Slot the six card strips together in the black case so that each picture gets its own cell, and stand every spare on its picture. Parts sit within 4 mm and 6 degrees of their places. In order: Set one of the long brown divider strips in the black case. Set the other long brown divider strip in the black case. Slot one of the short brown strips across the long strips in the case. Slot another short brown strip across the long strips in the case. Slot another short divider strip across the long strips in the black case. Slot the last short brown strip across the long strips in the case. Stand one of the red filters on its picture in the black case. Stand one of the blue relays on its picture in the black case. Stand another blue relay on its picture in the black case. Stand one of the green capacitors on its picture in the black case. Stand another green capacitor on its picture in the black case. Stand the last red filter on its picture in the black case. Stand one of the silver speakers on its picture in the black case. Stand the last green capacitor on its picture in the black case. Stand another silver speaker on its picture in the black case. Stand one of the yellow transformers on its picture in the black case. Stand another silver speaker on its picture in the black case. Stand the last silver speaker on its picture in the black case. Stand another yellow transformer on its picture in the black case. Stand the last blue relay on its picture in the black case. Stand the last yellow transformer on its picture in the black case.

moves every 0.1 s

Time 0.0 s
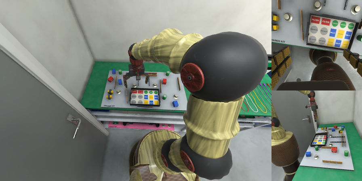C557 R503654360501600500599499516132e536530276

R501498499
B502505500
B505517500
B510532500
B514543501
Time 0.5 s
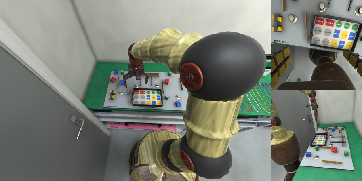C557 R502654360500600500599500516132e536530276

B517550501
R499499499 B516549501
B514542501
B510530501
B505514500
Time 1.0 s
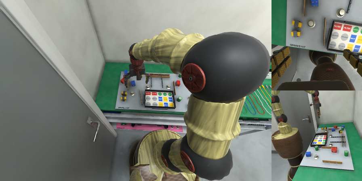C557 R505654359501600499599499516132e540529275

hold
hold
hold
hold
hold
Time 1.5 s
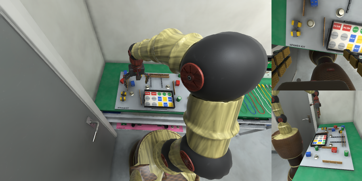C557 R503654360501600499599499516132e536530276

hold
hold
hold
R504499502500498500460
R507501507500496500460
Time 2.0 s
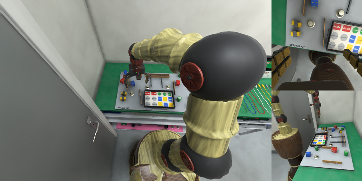C557 R504655361501600499598499518132e536530276

R515505518500490500460
R525509529500483500500
R534516538500478500500
R538522543501475500460
R539529545501473500460
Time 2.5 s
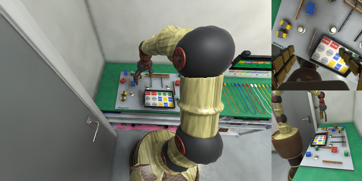C557 R519663379500600498585501552109e537535290

R539534545501473500460
R539538545502473499460
R540540545502473499460
R540540544502474500460
R539537545502474500460
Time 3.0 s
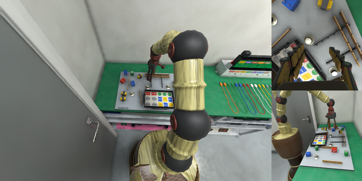C557 R539685402500600498550502587063e543550315

R539531545502473499460
R538525544501473499460
R535518540501476500465
R529512534502480500500
R519505522502486499500
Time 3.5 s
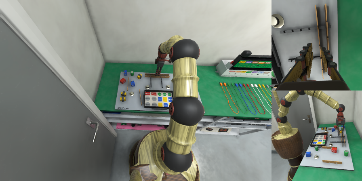C557 R557697423500600498509502600018e551568333

R509500511501493499500
R502498503501497499500
R500498500
R499498499
hold
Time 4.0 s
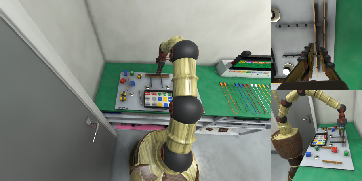C557 R559697425501600499505501600015e553570336

hold
hold
R499497498
hold
R499497498
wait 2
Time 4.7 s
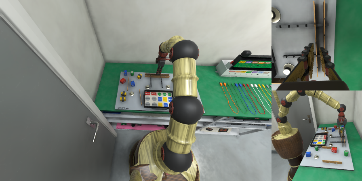C557 R558697425501600499505501600015e552570335

R500504498
R499511497
R499520497
R499524498
R500518498
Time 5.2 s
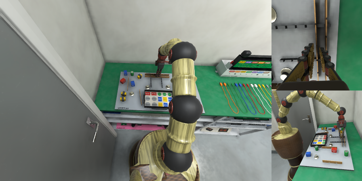C557 R558705424501600499505501600015e552574338

R500507498500500500485
R500500499
hold
R500500499
hold
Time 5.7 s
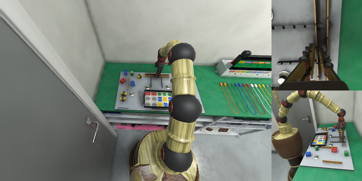C557 R558707424501600499505501600008e552575338

hold
hold
hold
hold
R499495498
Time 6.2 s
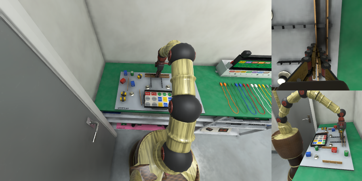C557 R558707424501600499505501600002e552575338

R499490498
R500479499
R500468498
R500462495
R499464490
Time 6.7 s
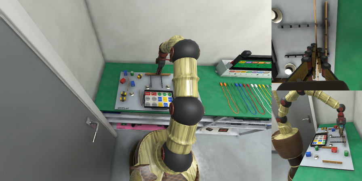C557 R558694423501600499505501600002e552569334

R499475475
R498486459
R498494444500500499500
R498496437
R497499433499500499500
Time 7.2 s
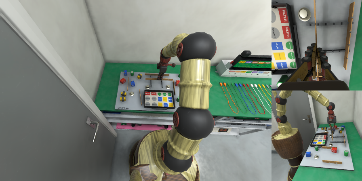C557 R557689398502600500505499600002e551553318

R498501434498500499500
R498506437498500499500
R498510444498500499500
R499515458
R499516474499500499500
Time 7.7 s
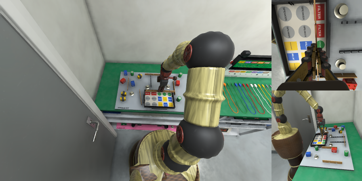C557 R556694371503600499505501600002e550544303

R500513489
R500507497
hold
hold
R501498498
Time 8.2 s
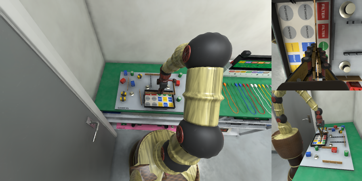C557 R556697368504600498505501600002e550545303

hold
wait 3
R501499500
hold
hold
R500498499
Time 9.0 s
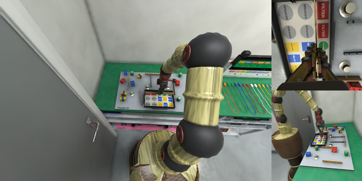C557 R556697369504600498505501600002e550545304

hold
R500499499
R499501499
R499503498
R500503499499500500500
R500502499
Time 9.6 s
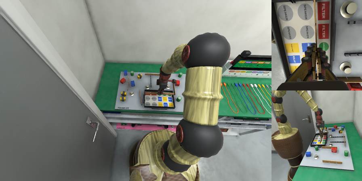C557 R556699368504600498505502600002e550546305

R499501499
R498501499501500501500
R499501499501500502500
R501502499500500502500
R502503499500500502500
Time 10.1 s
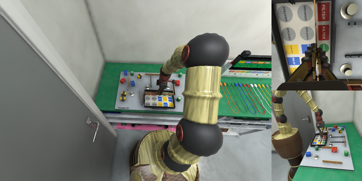C557 R555700369502600498505502600002e550547306

R501504499
R501504499
R500504499
R500504499
R500504499
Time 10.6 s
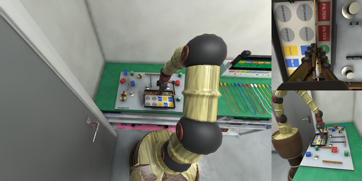C557 R555703368501600498505502600002e551548307

R500504499
R500504499
R501504499
R501504499
R500504499
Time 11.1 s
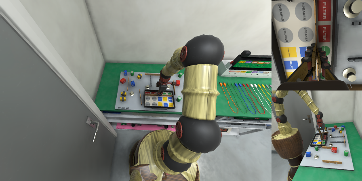C557 R555706368501600498505502600002e551550309

R500503499
hold
hold
R500500499500500500510
R500500499500500500508
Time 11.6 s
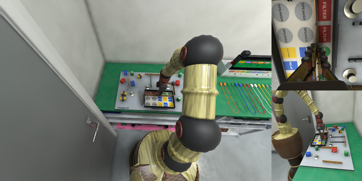C557 R555707369501600498505502600002e551550310

hold
R500499499
hold
hold
hold
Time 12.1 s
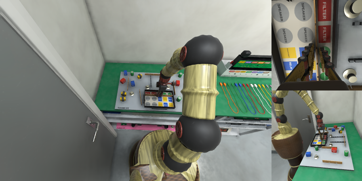C557 R555707368501600498505502600014e551550310

hold
hold
R500496499
R500491499
R500480501
R501471504
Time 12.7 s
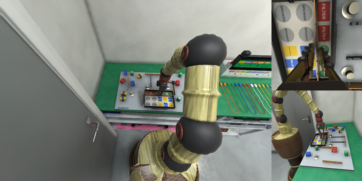C557 R555701369501600498505502600014e551548307

R501469518
R502474532
R502483549
R503492560
R503499564
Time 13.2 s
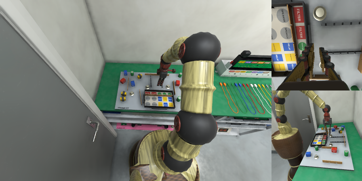C557 R557693393501600497505503600014e551550314

R503502564501500501500
R503504563
R503505562502500500500
R502506556
R501506548
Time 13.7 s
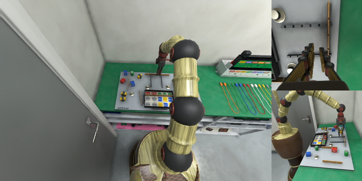C557 R558696424500600497505503600014e552569334

R501503531
R500500515
R500498504
R500498500502500500500
hold
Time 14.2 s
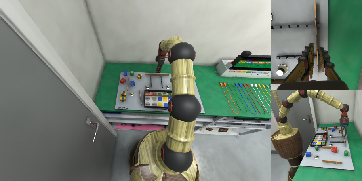C557 R558697431500600499505501600014e552575339

hold
R499504499
R500511499
R500519498
R500523499
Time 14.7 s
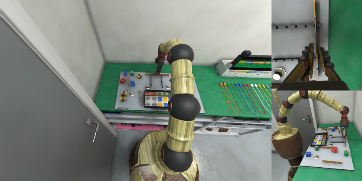C557 R558704431500600499505501600014e553578340

R500517498
R500506499501500500486
R500499499
R499500498
hold
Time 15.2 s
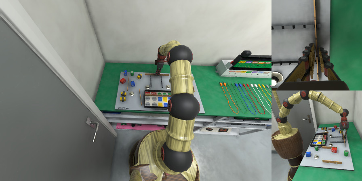C557 R558708431500600500505500600008e553580342

hold
hold
hold
hold
R500498499
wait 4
R500497498
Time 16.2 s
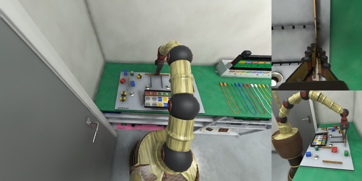C557 R558708431500600500505500600002e553580342

hold
hold
hold
hold
R500496499
R500491499
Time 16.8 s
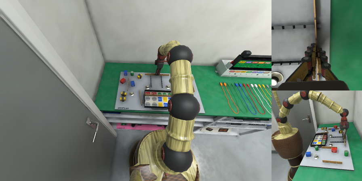C557 R558707431500600500505500600002e553580341

R499480499
R499470498
R499463497500501500500
R500462494499505500500
R499470487499514500500
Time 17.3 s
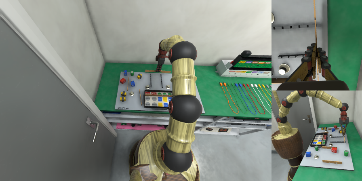C557 R558693430500600500508500600002e552572337

R499482478500525500500
R498492468500536500500
R498496460499543500500
R498498457499547500500
R498499457499548500500
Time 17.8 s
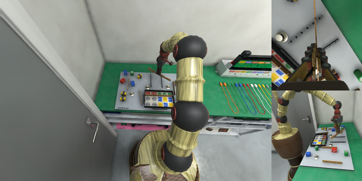C557 R557688414501600500568500573002e552559325

R497499458499548500500
R497499458499548500500
R498499458499549501500
R498498458499549501500
R498498458499549501500
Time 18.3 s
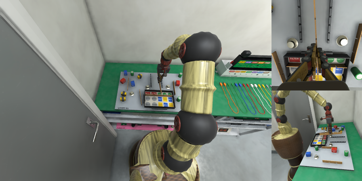C557 R556688392500600499600500492002e551549311

R498499457499548500500
R498499457499548500500
R498499458499548501500
R498499459499549501500
R498501458499548501500
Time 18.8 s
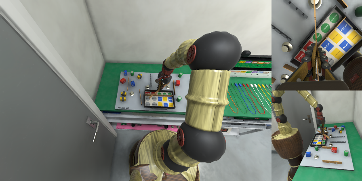C557 R555688370499600500556501417002e550541298

R498506460499545501500
R498511465499540500500
R499515475499529500500
R500516486499518500500e501503510
R500512494
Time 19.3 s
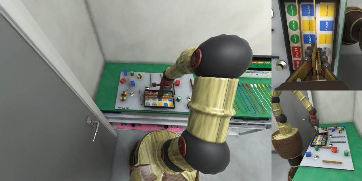C557 R554695355498600500497500400002e550540293

R500506497500503500500
R501502498
hold
hold
R500498499
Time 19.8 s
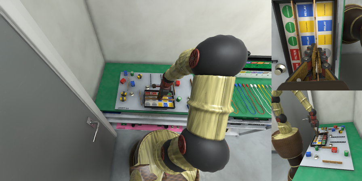C557 R554697354498600500494500400002e550541294

hold
R501500499
R503502498500500501500
R502504498
R501504498
R501502498
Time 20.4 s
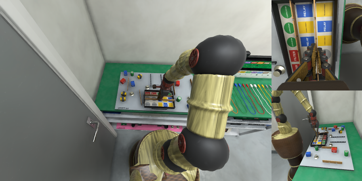C557 R554699354497600499494499400002e551542295

R502500499
R502501499500500499500
R501502499500500498500
R500503499500500497500
R500504499
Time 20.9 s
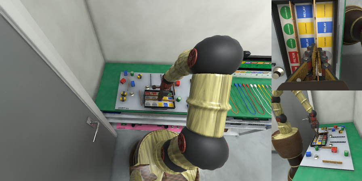C557 R555701354500600499495499400002e550543297

R500504499
R500504499
R500504499
R500504499
R501504499
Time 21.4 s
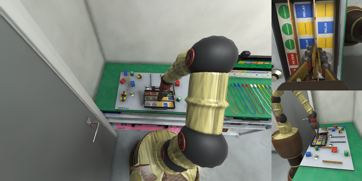C557 R555704354501600499495499400002e550545299

R501504499
R500504499
R500504499
R500504499
R501504499
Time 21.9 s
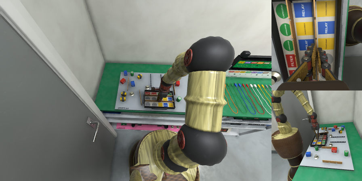C557 R555707354501600499495499400002e550546301

hold
hold
hold
R500498499500500499510
R500497499500500499508
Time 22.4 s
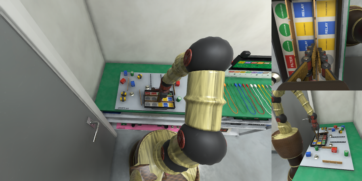C557 R555707353501600499495499400002e550547301

R500497499500500500500
hold
hold
hold
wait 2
R500496499
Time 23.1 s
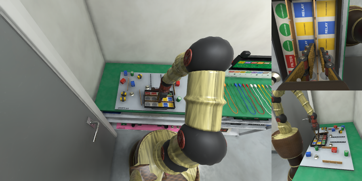C557 R555707353501600499495499400014e550546301

R501491499
R502481500500501500500
R504473502500504500500
R511471509501513500500
R520475516500523500500
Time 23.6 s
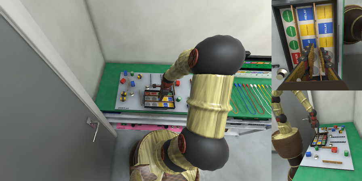C557 R557697356501600500486500401014e551542295

R531483526500534500500
R539492534500543500500
R542499536500547500500
R543502536500548500500
R543504535500549500500
